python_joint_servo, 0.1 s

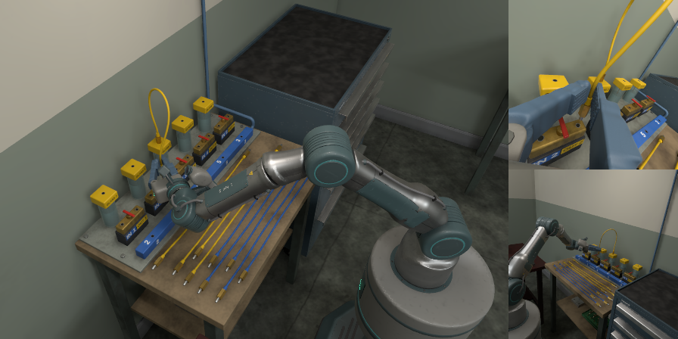R joints -26 47 82 -102 66 -52, 804 133 160, 79 -60 -12, -60 -80 4, 7. Torso joints 27. Base. Camera 175 866 1051, 30 -65 -70, -90 -44 3
arm.servo_j([-0.456, 0.828, 1.430, -1.783, 1.143, -0.902])
arm.gripper.move(0.007)
torso.move(0.027)
base.move(0.000, 0.000, 0.000)

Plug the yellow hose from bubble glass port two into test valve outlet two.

arm.servo_j([-0.456, 0.842, 1.428, -1.794, 1.153, -0.896])
arm.gripper.move(0.000)
